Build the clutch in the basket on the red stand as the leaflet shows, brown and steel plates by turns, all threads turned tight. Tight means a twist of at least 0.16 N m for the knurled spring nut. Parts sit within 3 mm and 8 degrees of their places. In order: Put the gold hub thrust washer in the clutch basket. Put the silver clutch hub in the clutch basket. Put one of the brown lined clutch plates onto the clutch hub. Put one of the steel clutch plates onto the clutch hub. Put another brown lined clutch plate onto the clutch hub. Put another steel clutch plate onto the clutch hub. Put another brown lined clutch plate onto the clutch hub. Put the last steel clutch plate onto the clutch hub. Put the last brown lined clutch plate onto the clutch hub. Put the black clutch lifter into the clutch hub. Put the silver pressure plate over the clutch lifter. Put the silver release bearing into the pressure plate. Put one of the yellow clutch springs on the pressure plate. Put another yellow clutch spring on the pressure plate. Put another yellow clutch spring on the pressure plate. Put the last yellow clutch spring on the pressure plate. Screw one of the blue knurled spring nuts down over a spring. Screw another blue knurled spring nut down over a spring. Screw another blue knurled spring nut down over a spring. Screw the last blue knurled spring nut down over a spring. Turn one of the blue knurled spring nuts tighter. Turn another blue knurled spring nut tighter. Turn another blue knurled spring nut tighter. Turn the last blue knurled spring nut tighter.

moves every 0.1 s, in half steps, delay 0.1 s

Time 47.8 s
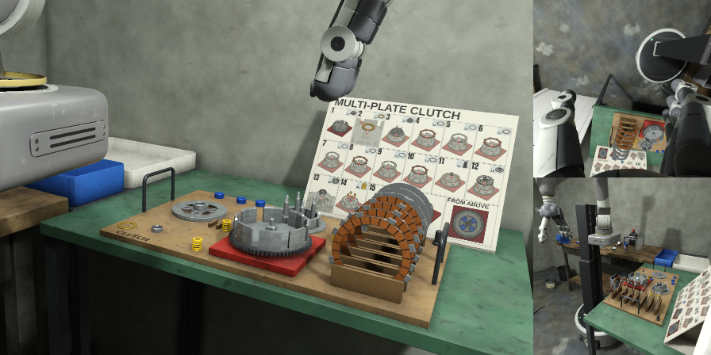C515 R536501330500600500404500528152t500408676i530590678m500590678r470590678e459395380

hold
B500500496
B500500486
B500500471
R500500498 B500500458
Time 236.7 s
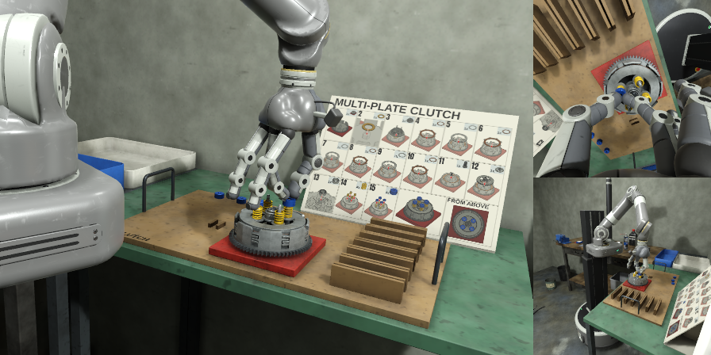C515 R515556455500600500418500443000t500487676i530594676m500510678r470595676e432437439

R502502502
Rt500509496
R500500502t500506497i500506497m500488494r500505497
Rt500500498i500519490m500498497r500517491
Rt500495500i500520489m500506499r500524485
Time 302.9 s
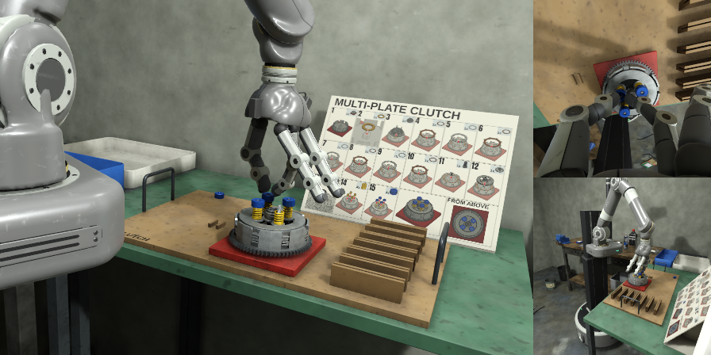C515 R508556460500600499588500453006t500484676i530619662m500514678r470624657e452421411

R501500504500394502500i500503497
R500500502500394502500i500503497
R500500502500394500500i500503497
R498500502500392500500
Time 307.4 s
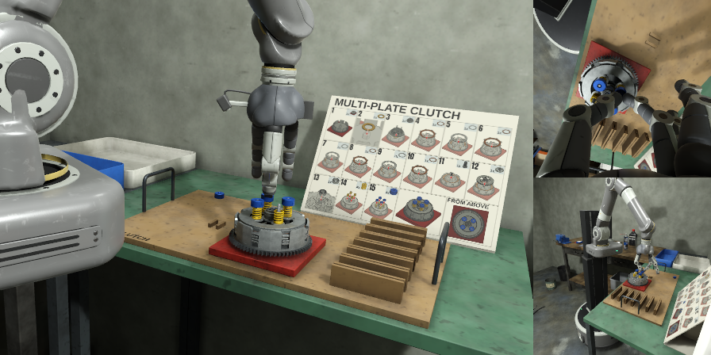C515 R507556461500600499515501599000t500488676i530595676m500510679r470595676e460421405

R502502502500608500500
R503502504500608500500
R500502502502608500500
R500502502502608498500e478500516
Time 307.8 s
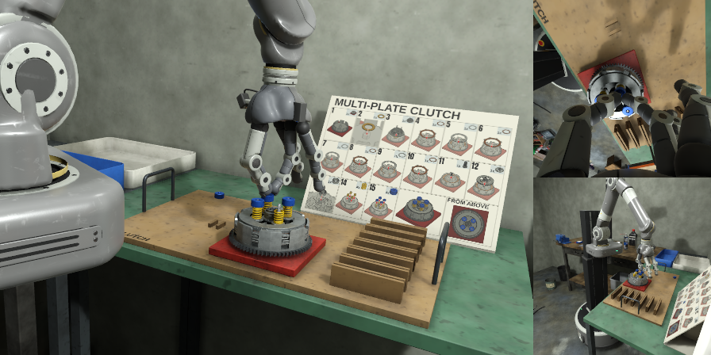C515 R508556460500600499588501548000t500487676i530594676m500509678r470594677e457421408

R500502502502608498500
R500502502502608500500
R500502502502608500500
R500502502500608498500
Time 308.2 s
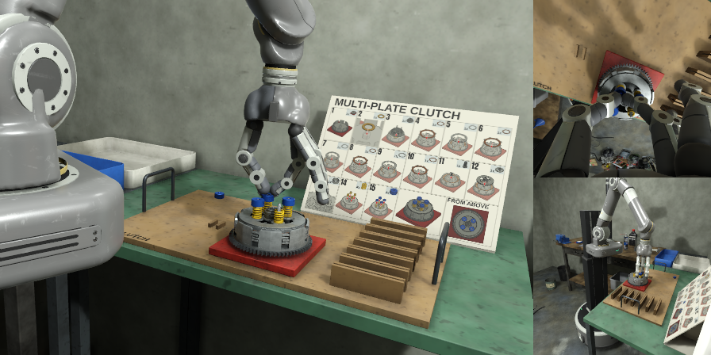C515 R508556460499600500595500469000t500487676i530594676m500509678r470594677e453421411

R500502502500608498500
R500502502502608500500
R500502502502610500500
R498502502500610500500
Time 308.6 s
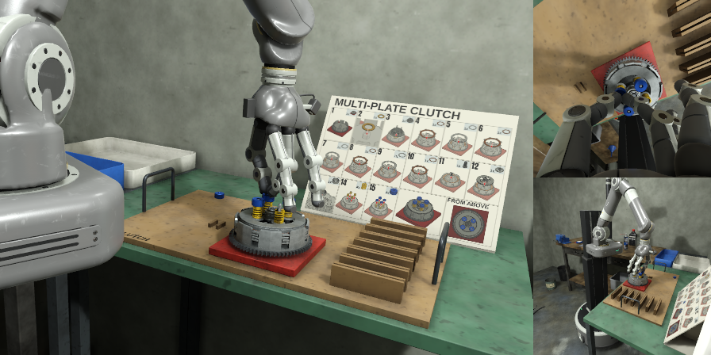C515 R507556460500600500542500409000t500487676i530594676m500509678r470594677e449422414

R498502502500608498500
R498502502500610498500
R498502502502614500500
R501502504502614500500
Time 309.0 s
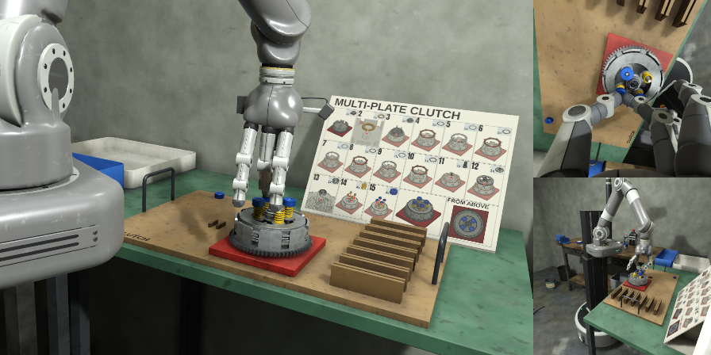C515 R506556460500600500470500404000t500487676i530594676m500509678r470594677e445423417

R501502504500588500500
R500502502500542500500
R502502502
hold
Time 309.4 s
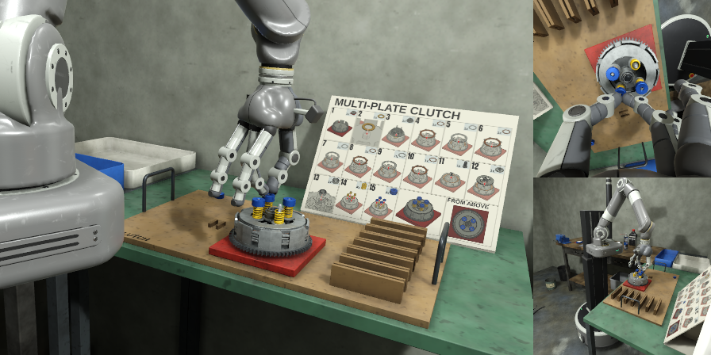C515 R506556460500600500428500431000t500488676i530594676m500509678r470594677e440425422

hold
R502500502t500508496i500503499m500487493r500503498
Rt500502498i500512494m500495496r500515492
Rt500495500i500522488m500504499r500517491
R500496502t500493500i500521487m500507500r500521487
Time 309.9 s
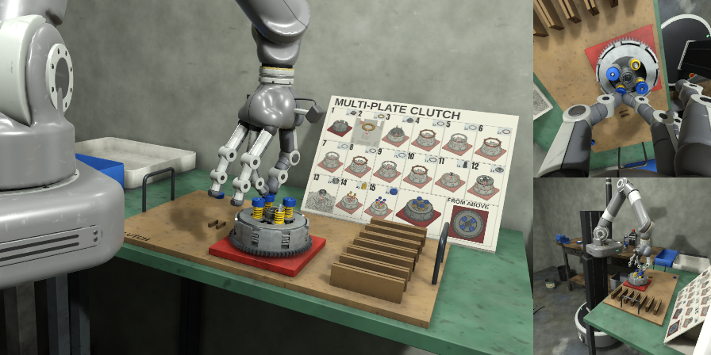C515 R506556460500600500428499431000t500488675i530598675m500510678r470598675e440425422

R498484502500498500500t500492501i500516489m500507501r500516489
R497474509500492500500t500495501i500512491r500512490
R490474528500472500500t500498500m500502500r500508493
R480480552500450500500
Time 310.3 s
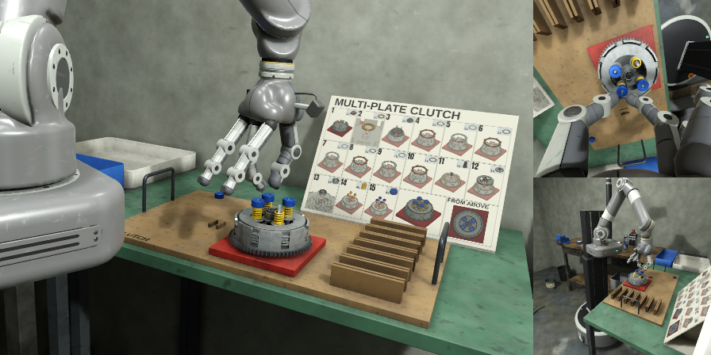C515 R506553461500600500430500429012t500481676i530620661m500517678r470620661e440424420

R470490578500426500500
R462498595500406500500
R458502604500398500500
R458500608500394500500
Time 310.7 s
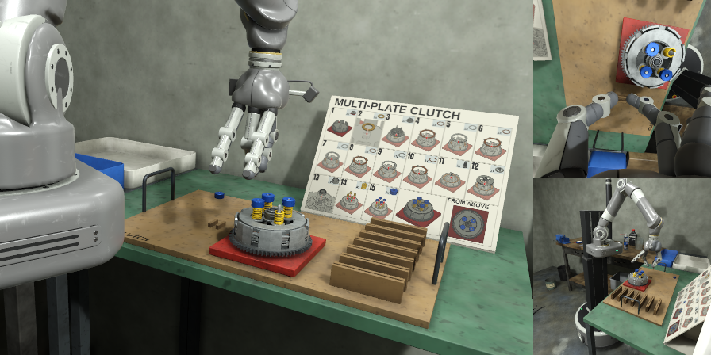C515 R499550480500600499486499401013t500481676i530624657m500517678r470624657e440426424

R458502608500394500500
R458506608502394500500
R458524608502394502500
R458546606502396502500
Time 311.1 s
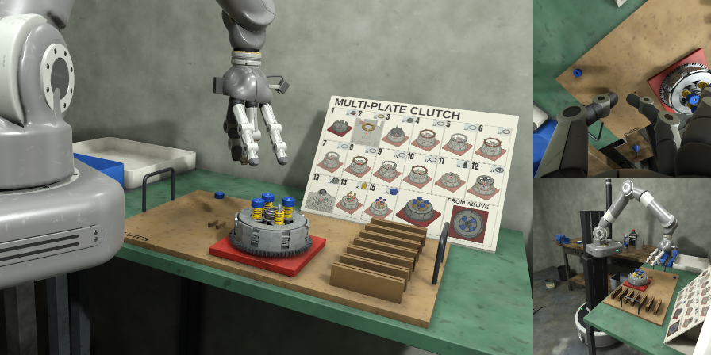C515 R489551504501600499563499422013t500481676i530625657m500517678r470624657e444434435

R463568597502404502500
R467576584502416500500
R477562560502440500500
R486540537502464502500
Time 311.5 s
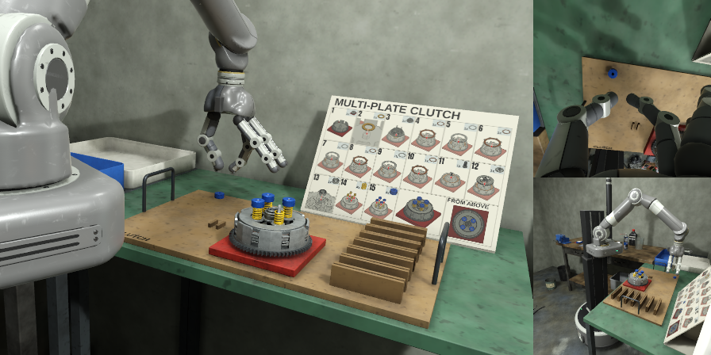C515 R481566524500600499598500480013t500481676i530625657m500517678r470624657e448447448

R496518515502484500500
R501504504502496500500
R500500500
R500500498
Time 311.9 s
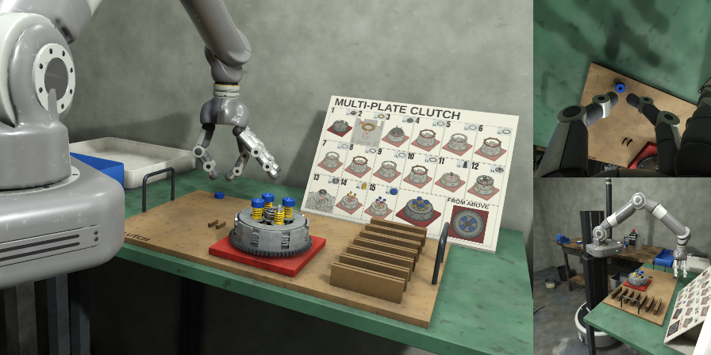C515 R480569527500600499600500492013t500481676i530625657m500517678r470624657e449449449

hold
hold
hold
R500510500502500500500
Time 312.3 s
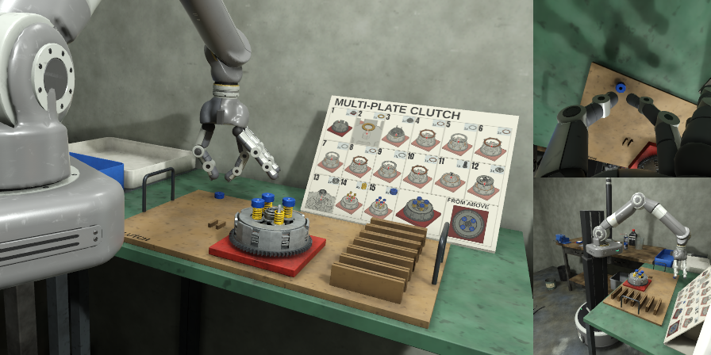C515 R480569527500600500600500491013t500481676i530625657m500517678r470624657e449449449

R500520498
R502528498
R502532500
R500528500
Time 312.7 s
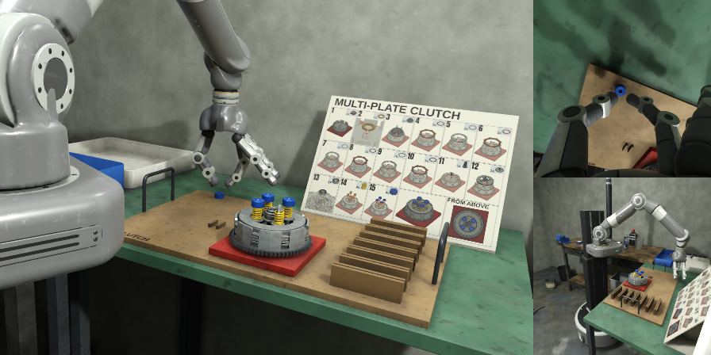C515 R480574527500600500600500491013t500481676i530625657m500517678r470624657e449450450

R500518500
R500508498
hold
R500500500
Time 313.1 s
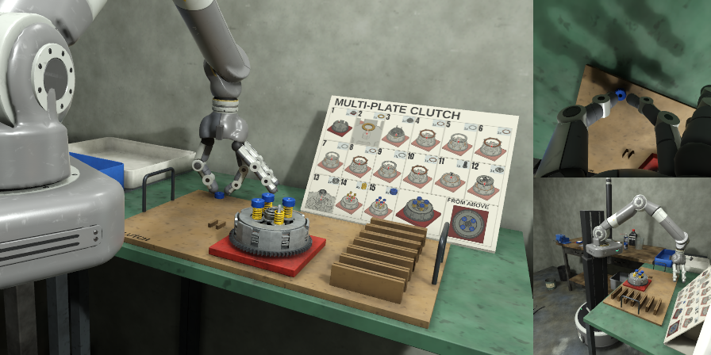C515 R480578527500600500600500491013t500481676i530625657m500517678r470624657e450452451

hold
Rt500504500m500496500
Rm500495500
Rt500504500
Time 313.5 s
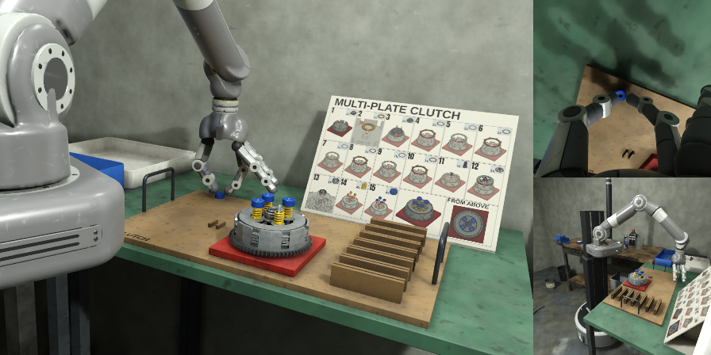C515 R480578527500600500600500491011t500482676i530625657m500516678r470624657e450452451

Rt500504500m500495500
Rt500504500m500495500
Rt500504500m500495500
Rt500505500m500494499
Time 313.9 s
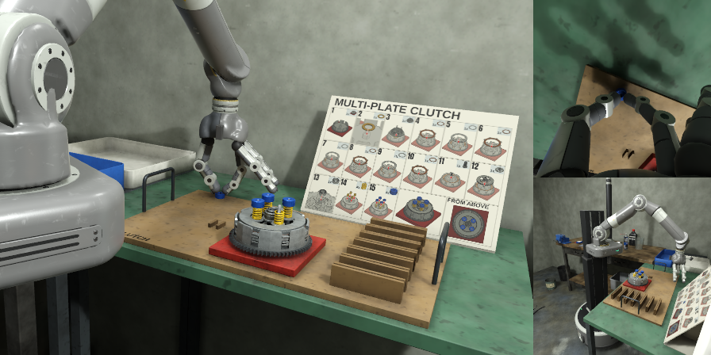C515 R480577527500600500600500491003t500486676i530625657m500512679r470624657e450452451

Rt500505500
Rt500503498i500499501m500494497r500499501
Rt500506497i500494505m500488495r500493506
Rt500508495i500493506m500484492
Rt500509496i500493506r500492506
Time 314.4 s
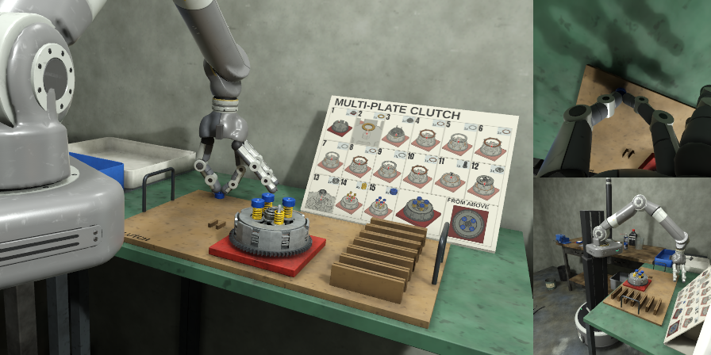C515 R480577527500600500600500491000t500488676i530623658m500510679r470623658e450452451

Ri500492506r500492506
R500500500i500492506r500492506
R500498500i500492506r500492505
R502486498500498500500i500492505r500492505
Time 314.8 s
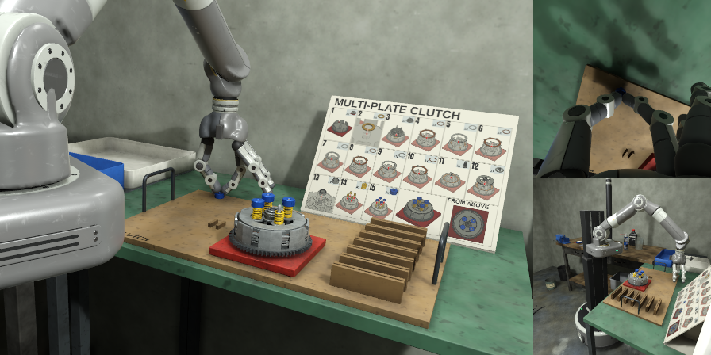C515 R480577527500600500600500491000t500487676i530614666m500510678r470613666e450452451

R503470493500492500500i500492505r500492505
R509444478500476500500r500492505
R514422461500456500500i500494503r500492505
R521406442500434500500
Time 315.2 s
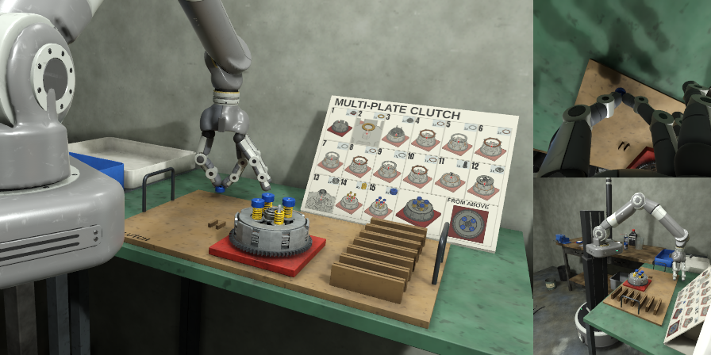C515 R482568524500600501600500505000t500487676i530604672m500510678r470602673e451444444

R527404429498416500500i500495502r500496502
R530420422498408500500i500495502r500499500
R532442422498408500500
R530466422498408500500i500496502r500499500
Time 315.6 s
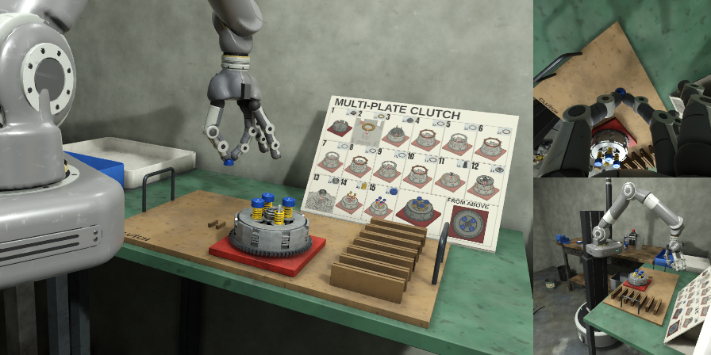C515 R487550508500600501577499563000t500487676i530598675m500510678r470598675e456430426

R530484422498408500500r500497501
R530496422498408500500
R531498424498410500500
R529500427498412500500
